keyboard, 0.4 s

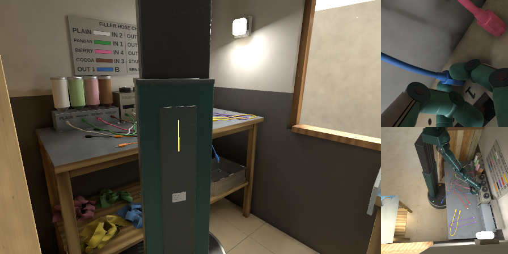R -207 251 1359, -32 91 28, -58 -41 70, 22, tips 0 29 106, 13 8 149, -11 6 148. Base. Camera 298, 0 25 97, 100 -1 0

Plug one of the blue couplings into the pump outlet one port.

> d4 s2 i1 l2 x15
